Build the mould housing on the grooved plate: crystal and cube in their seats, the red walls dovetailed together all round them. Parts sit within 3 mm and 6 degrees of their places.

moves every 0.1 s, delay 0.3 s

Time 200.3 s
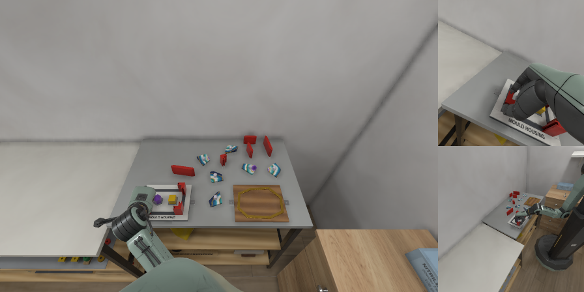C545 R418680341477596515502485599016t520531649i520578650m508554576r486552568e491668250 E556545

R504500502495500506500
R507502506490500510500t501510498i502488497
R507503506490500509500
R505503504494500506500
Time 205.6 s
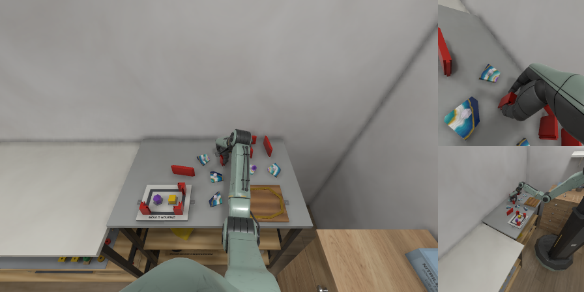C545 R504683409500600500461500592017t519530649i520580651m508552589r486548580e512647300 E556545

Rt501512497i501489496m501500496r500500496
R500498500
R499486499500501500500m500500496r500500497
R496473498m500500496r500500497
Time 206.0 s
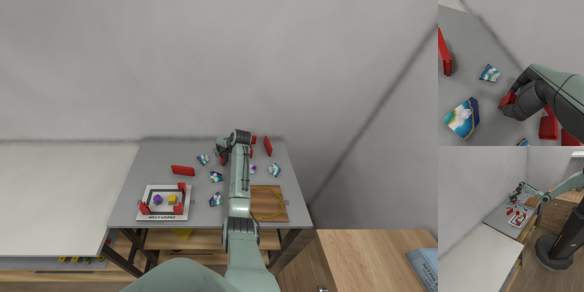C545 R504683409500600500461500592015t519531649i521578650m508552588r486549578e512647300 E556545

R487464493499502499500m500500496r500500497
R476462488499503499500m500500496r500501497
R464469482499505498500m500500496r500501497
R456481478498506497500
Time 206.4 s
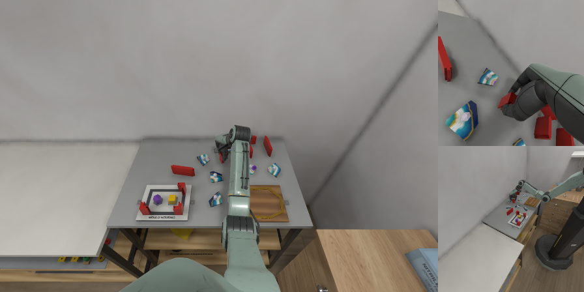C545 R502675408500600500463500593015t519531648i521578650m508552583r486548574e512646300 E556545

R452491476497506497500m500501497r500501497
R451497476497506498500
R451500475498507498500
R451501475498507497500m500501499r500501498
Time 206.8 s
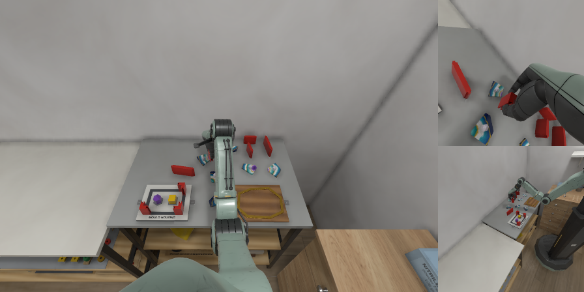C545 R486664400503600498470503595015t519531648i521578650m508552578r486549571e504647299 E556545

R451500476498506497500
R451499476497506497500
R451500476497507498500
R452500476498507498500
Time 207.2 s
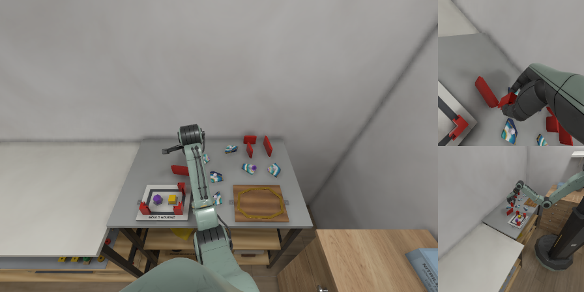C545 R464663390507600495480506598016t519531648i521578650m508554576r486551568e492650294 E556545

R452500475498506497500
R451501475498506497500
R452507476498506498500
R456513478498506498500
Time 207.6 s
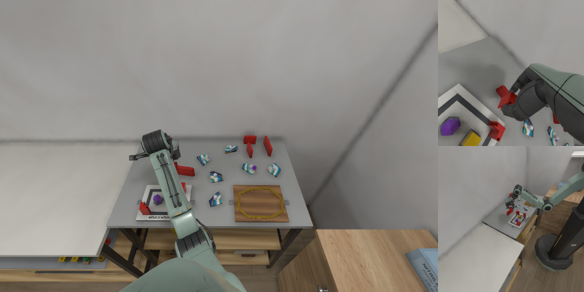C545 R443664379510599491491510599016t519531648i521578650m508554576r486551567e480649290 E556545

R466521483499505498500
R477527488499503499500
R488526493
R496518498
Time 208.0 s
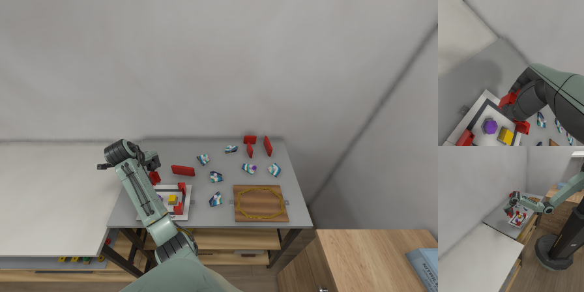C545 R423668369513598487501513599016t519531648i521578650m508554576r486551567e468647287 E556545

R500509500
hold
hold
hold
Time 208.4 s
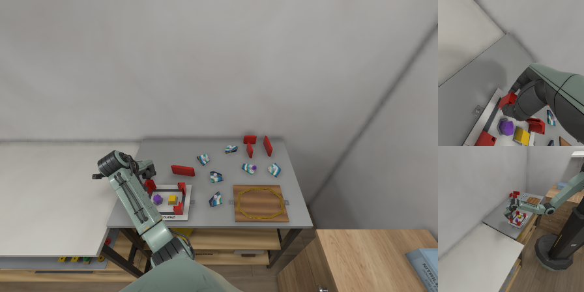C545 R418677367513598486503514599016t519531648i521578650m508554576r486551567e465648284 E556545

R500503500499502499500
R499505500499503498500
R499505501
R499504501500500499500
R498502501
